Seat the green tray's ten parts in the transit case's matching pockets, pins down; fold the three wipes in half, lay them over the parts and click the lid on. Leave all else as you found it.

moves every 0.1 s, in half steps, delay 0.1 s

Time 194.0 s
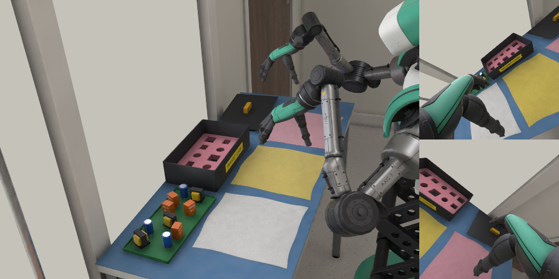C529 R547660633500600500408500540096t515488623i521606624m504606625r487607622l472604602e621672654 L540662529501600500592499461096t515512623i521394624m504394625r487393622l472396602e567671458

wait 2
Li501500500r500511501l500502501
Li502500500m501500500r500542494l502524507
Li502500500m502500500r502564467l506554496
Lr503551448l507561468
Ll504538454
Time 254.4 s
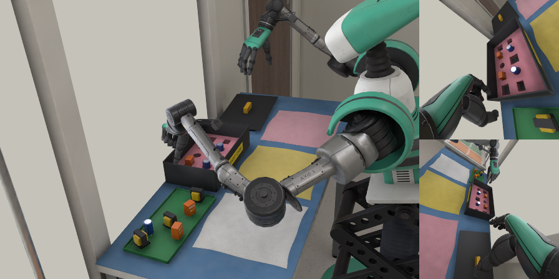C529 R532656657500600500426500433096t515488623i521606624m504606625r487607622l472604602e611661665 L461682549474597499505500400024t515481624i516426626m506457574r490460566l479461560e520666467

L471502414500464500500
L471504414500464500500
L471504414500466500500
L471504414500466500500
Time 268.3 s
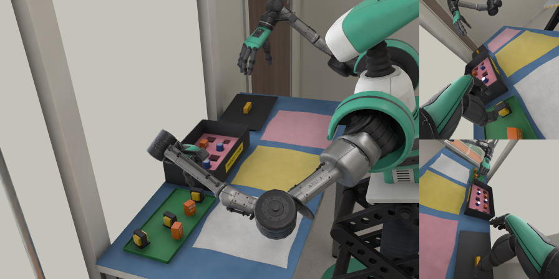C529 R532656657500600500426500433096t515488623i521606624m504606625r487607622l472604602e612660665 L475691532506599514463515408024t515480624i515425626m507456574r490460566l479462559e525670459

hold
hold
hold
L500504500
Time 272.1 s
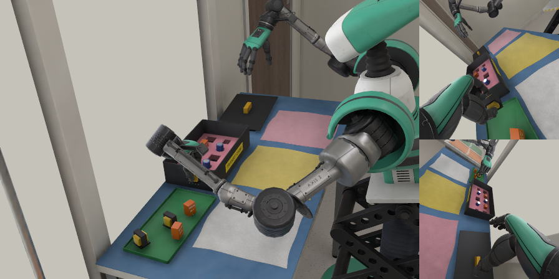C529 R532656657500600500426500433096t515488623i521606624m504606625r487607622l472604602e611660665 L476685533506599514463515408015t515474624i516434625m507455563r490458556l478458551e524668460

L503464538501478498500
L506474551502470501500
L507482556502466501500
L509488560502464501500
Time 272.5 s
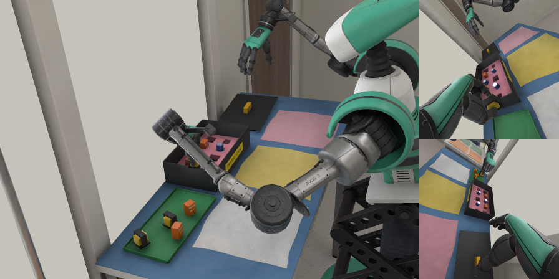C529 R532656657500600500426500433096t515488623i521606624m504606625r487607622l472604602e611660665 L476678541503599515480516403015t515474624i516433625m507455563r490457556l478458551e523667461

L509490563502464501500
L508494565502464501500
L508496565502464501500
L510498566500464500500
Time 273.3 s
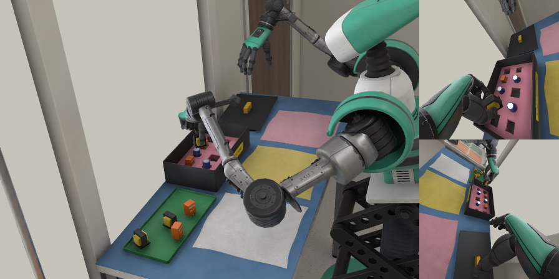C529 R532656657500600500426500433096t515488623i521606624m504606625r487607622l472604602e611660665 L479676568496599515530515406015t515474624i516434625m507455563r490457556l478458551e520668469

L510498566502464501500
L510498566502464501500
L510498566500464503500
L510498566499464502500
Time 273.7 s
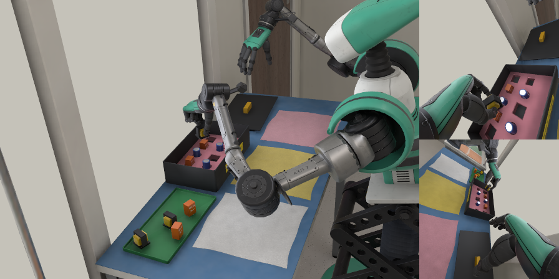C529 R532656657500600500426500433096t515488623i521606624m504606625r487607622l472604602e611660665 L481676581492599514553516417015t515474624i516434625m507455563r490457556l478458551e517668479

L510498566500464500500
L508498565502464501500
L508498565500466503500
L510500566499466502500
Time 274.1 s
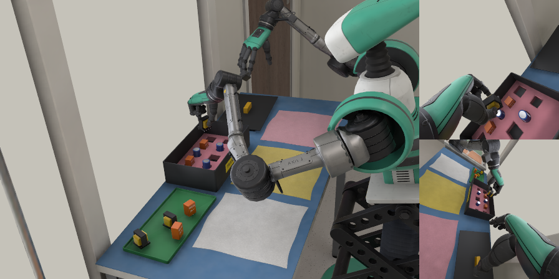C529 R532656657500600500426500433096t515488623i521606624m504606625r487607622l472604602e611660665 L482676595489599511573516433015t515474624i516434625m507455563r490457556l478458551e515667494

L510500566500464500500
L509502563502466501500
L509508557500470503500
L507524546499478502500e515490552
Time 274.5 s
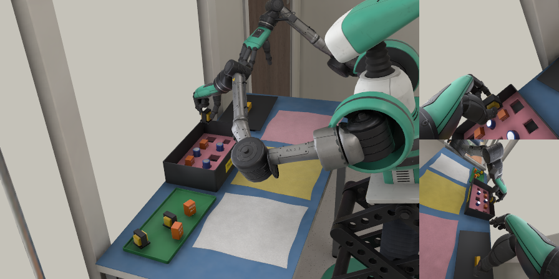C529 R532656657500600500426500433096t515488623i521606624m504606625r487607622l472604602e611660665 L484677608487599508587516452015t515474624i516434625m507455563r490457556l478458551e517665511

L506540535500486500500
L502550520
L500556510
L499554504
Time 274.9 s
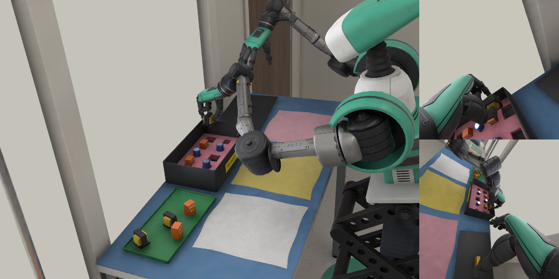C529 R532656657500600500426500433096t515488623i521606624m504606625r487607622l472604602e611660665 L485685615486599506591515460015t515474624i516434625m507455563r490457556l478458551e520665520

L499548502
L500534500
L500520500
L500508500
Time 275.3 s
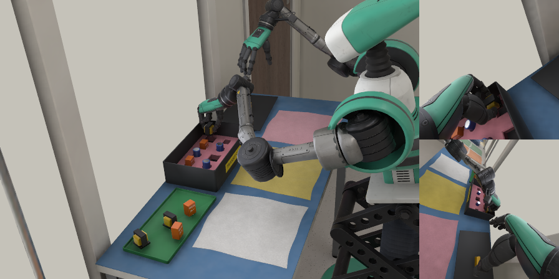C529 R532656657500600500426500433096t515488623i521606624m504606625r487607622l472604602e611660665 L485694615486599506590515460015t515474624i516434625m507455563r490457556l478458551e521670519

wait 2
L501498498
L501500498
L501504498502500501500
L502508497
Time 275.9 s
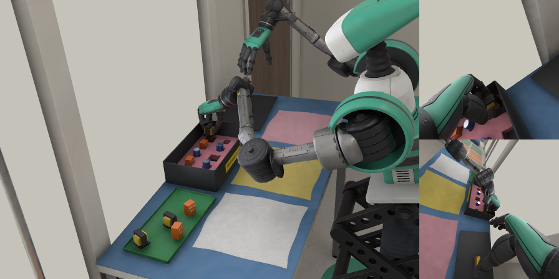C529 R532656657500600500426500433096t515488623i521606624m504606625r487607622l472604602e611660665 L485695615486599506590516460015t515474624i516434625m507455563r490457556l478458551e521670519

L504510498502498501500
L504510498
L504510498
L501510498
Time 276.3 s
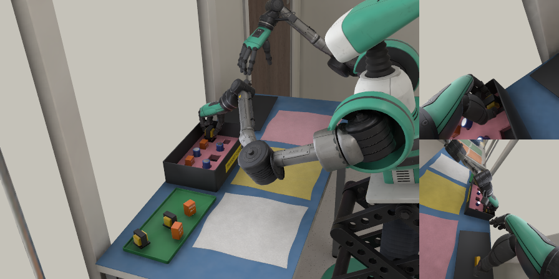C529 R532656657500600500426500433096t515488623i521606624m504606625r487607622l472604602e611660665 L485697615485599507591517461015t515474624i516434625m507455563r490457556l478458551e521672518

L500510500
L500510500
L501510498
L501510498
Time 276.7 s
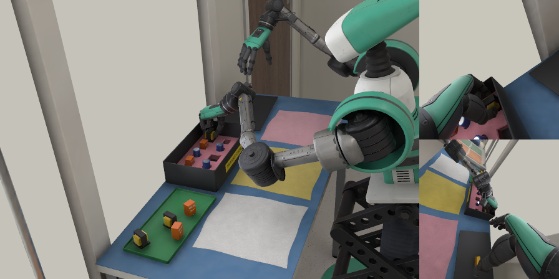C529 R532656657500600500426500433096t515488623i521606624m504606625r487607622l472604602e611660665 L485700615485599507591517461015t515474624i516434625m507455563r490457556l478458551e522673518

L500510500
L500510500
L500508500
L500498500
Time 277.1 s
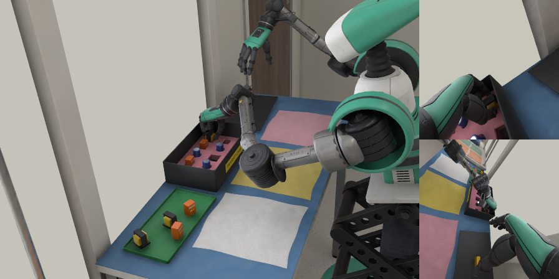C529 R532656657500600500426500433096t515488623i521606624m504606625r487607622l472604602e611660665 L485702615485599507591517461015t515474624i516433625m507455563r490457556l478458551e522674517

hold
hold
hold
hold
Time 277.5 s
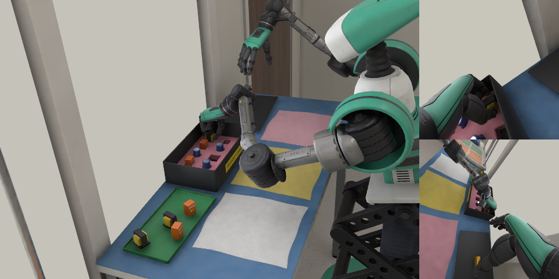C529 R532656657500600500426500433096t515488623i521606624m504606625r487607622l472604602e611660665 L485702615485599507591516461015t515474624i516433625m507455563r490457556l478458551e522674518

hold
L501498498t501489497i501509498
Lt500497499i500503499
Lt500501500i500499500
Lt500501500i500499500
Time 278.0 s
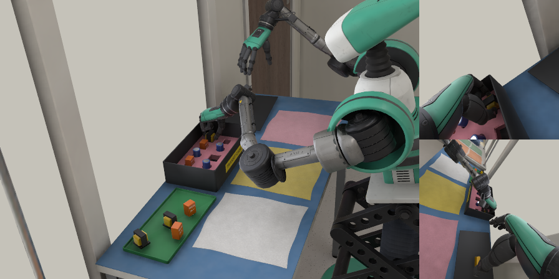C529 R532656657500600500426500433096t515488623i521606624m504606625r487607622l472604602e611660665 L485702615485599507591517461016t515475624i515433625m507455563r490457556l478458551e522674517

Lt500502500i500498500
Lt500502500i500498500
Lt500502500
Lm500500501
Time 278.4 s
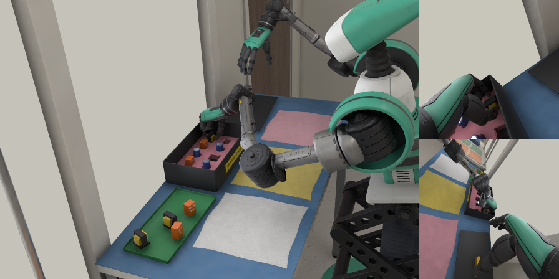C529 R532656657500600500426500433096t515488623i521606624m504606625r487607622l472604602e611660665 L485702615485599507591517461020t515478624i515430625m507455563r490457556l478458551e522674517

Li500499500m500501505r500502503l500501501
Li500499500m500502507r500502506l501502505
Lm499502508r500501505l500502504
L501494498i500499500m499500506r500500503l501501506
L501490498m500499504r500500502l500501504
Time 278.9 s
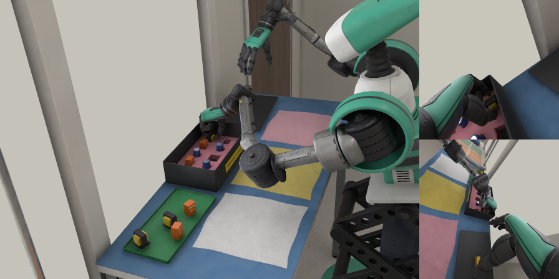C529 R532656657500600500426500433096t515488623i521606624m504606625r487607622l472604602e611660665 L485701615485599507591517461020t515478624i515429625m506457571r490459561l478460555e522674517

L500478500m500500502r500500502l501501504
L500466500m500500502r500500502l500500502
L503452500r500500502
L504444498r500500502
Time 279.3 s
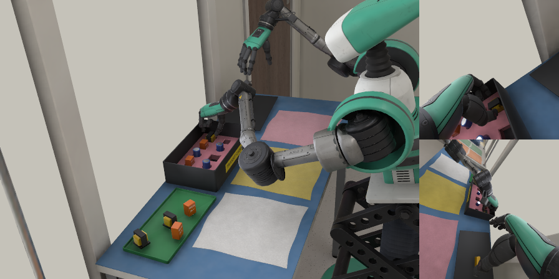C529 R532656657500600500426500433096t515488623i521606624m504606625r487607622l472604602e611660665 L485696615485599507591517461021t515478624i515428625m506457574r490459564l479461559e522672518

L504440495
L504442495r500501501
L502456497
L504474498
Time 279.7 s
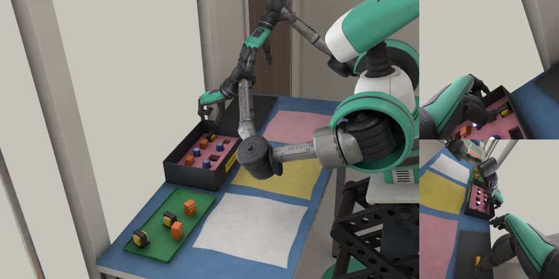C529 R532656657500600500426500433096t515488623i521606624m504606625r487607622l472604602e611660665 L486685614485599507591517461021t515478624i515428625m506457574r490460566l478461560e520668519

hold
L500496500
hold
hold
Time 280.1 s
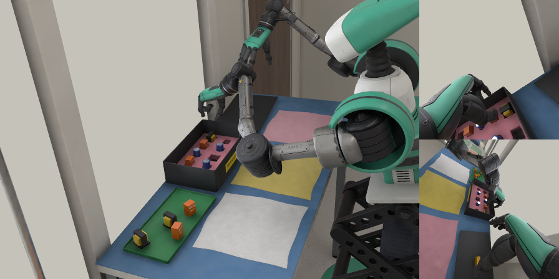C529 R532656657500600500426500433096t515488623i521606624m504606625r487607622l472604602e611660665 L486682614485599507591517461021t515478624i515428625m506457574r490460566l478461560e520667520

L501500493502504501500t501503500i500497500
L498500483499508502500e491500475
L491498465498516503500t500503500e484502455
L490496451496524505500e484506436
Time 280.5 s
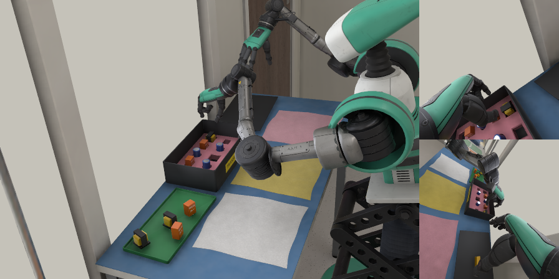C529 R532656657500600500426500433096t515488623i521606624m504606625r487607622l472604602e611660665 L486682612484598507589517457025t515481624i515425625m506457574r490460566l478461560e519667517

L488498437496528505500e485512422
L487496432495532504500e488508415
L484498429495534504500
L484496429495534504500
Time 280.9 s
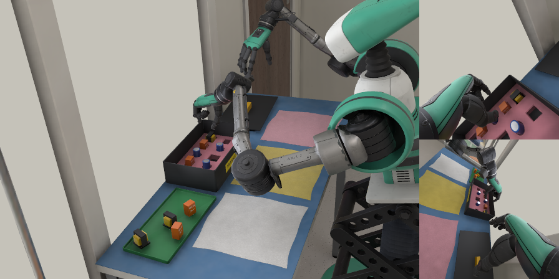C529 R532656657500600500426500433096t515488623i521606624m504606625r487607622l472604602e611660665 L483682599482598508577519439026t515481624i515425625m506457574r490460566l478461560e516669502

L484498429495534504500
L486496431495534506500
L486498431495532506500
L484496429495532504500
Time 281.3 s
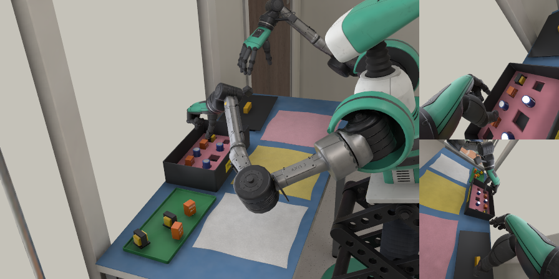C529 R532656657500600500426500433096t515488623i521606624m504606625r487607622l472604602e611660665 L480681585480597509559520422026t515481624i515425625m506457574r490460566l478461560e516669485

L484498429495534504500
L484498429495534504500
L484498429495534504500
L484496429495534504500
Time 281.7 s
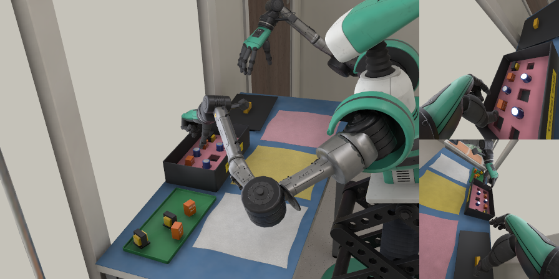C529 R532656657500600500426500433096t515488623i521606624m504606625r487607622l472604602e611660665 L476681570479597511538519409026t515481624i515425625m506457574r490460566l478461560e519667469

L484496429495532506500
L484498429495532506500
L483500428496534505500
L481504427499534504500
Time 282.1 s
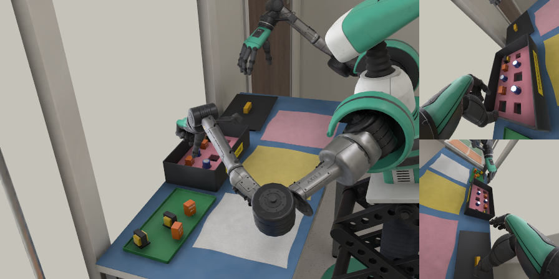C529 R532656657500600500426500433096t515488623i521606624m504606625r487607622l472604602e611660665 L473680556477596513515517403026t515481624i515425625m506457574r490460566l478461560e524665458

L479506426501534506500e522486462
L478508424499534507500
L478506424501534508500
L478510424502534507500
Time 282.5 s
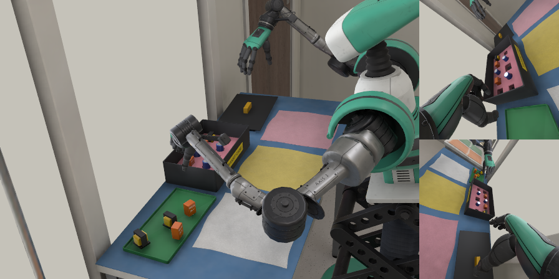C529 R532656657500600500426500433096t515488623i521606624m504606625r487607622l472604602e611660665 L469681540476595519490517402026t515481624i515425625m506457574r490460566l478461560e529662450

L478508424501534506500
L478508424501534506500
L478508424499534507500
L478508424499534507500
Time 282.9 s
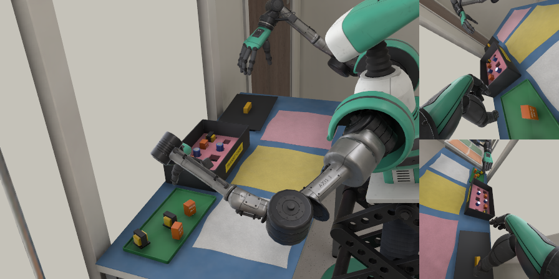C529 R532656657500600500426500433096t515488623i521606624m504606625r487607622l472604602e611660665 L464683525477594527466518408026t515481624i515425625m506457574r490460566l478461560e531662447

L478508427501534506500
L479510430501532506500
L481516440499528507500
L486524453499522504500
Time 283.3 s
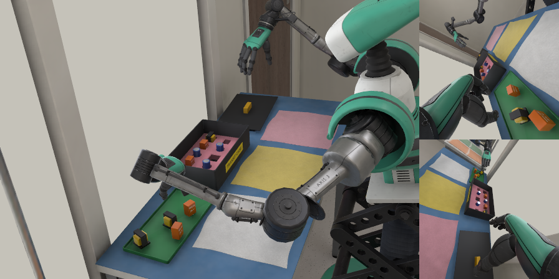C529 R532656657500600500426500433096t515488623i521606624m504606625r487607622l472604602e611660665 L460685510479592534445518419026t515481624i515425625m506457574r490460566l478461560e529662449

L491534470498514503500
L494538485
L498532496497502500500
L500518500
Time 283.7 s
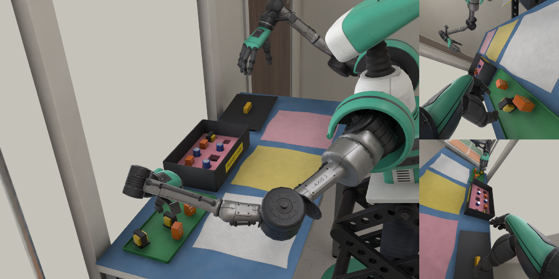C529 R532656657500600500426500433096t515488623i521606624m504606625r487607622l472604602e611660665 L458692505480591535437516424026t515481624i515425625m506457574r490460566l478461560e527663452

L500508500
L501502498500500500500
hold
hold
hold
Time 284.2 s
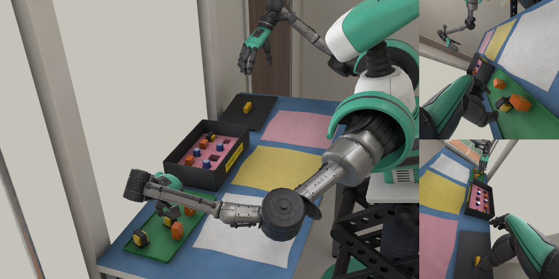C529 R532656657500600500426500433096t515488623i521606624m504606625r487607622l472604602e611660665 L458693504481592535437516424026t515481624i515425625m506457574r490460566l478461560e527664452

L502502501
L500508500
L500520500e502500497
L501532498
L501534498
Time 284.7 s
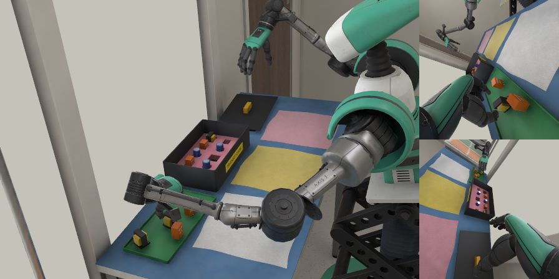C529 R532656657500600500426500433096t515488623i521606624m504606625r487607622l472604602e611660665 L458696505481592535437516424026t515481624i515425625m506457574r490460566l478461560e528664452

L501534498
L500524500499500502500
L500516500
hold
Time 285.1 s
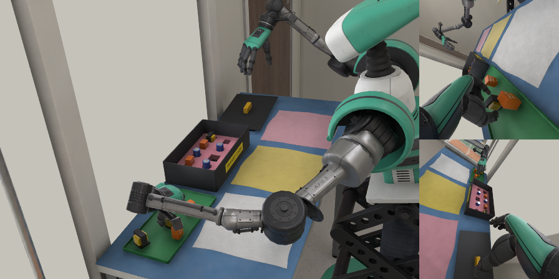C529 R532656657500600500426500433096t515488623i521606624m504606625r487607622l472604602e611660665 L458702504480592535437515424026t515481624i515425625m506457574r490460566l478461560e528666452

hold
hold
Lt500495500i500505500
hold
Lt500495500
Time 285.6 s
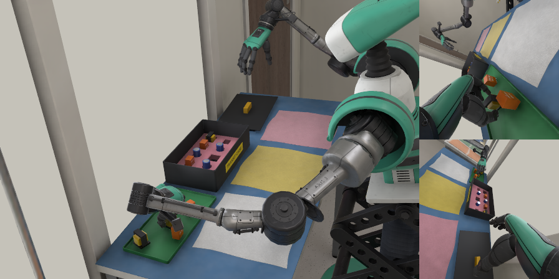C529 R532656657500600500426500433096t515488623i521606624m504606625r487607622l472604602e611660665 L458703504480592535437515424022t515479624i515427625m506457574r490460566l478461560e529666452

Lt500496500i500505500
Lt500496500
Li500505500
Lt500499500i500502500
Lt500494498i500508498m500500498r500499499l501500499
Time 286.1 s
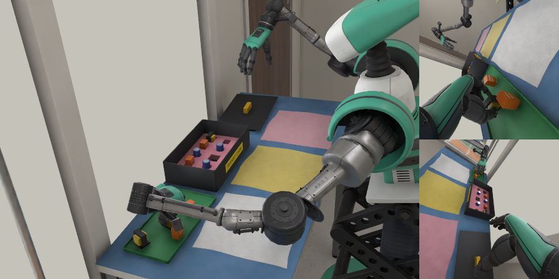C529 R532656657500600500426500433096t515488623i521606624m504606625r487607622l472604602e611660665 L458703504480592535437515424016t515475624i515431626m506457574r490460566l478461560e529666452

Lt501488497i502513496m500500497r500500497l501500497
Lt501486497i502514496m500500497
Lt501486497m500500497r500500497
Lm500500497r500500497l501500498
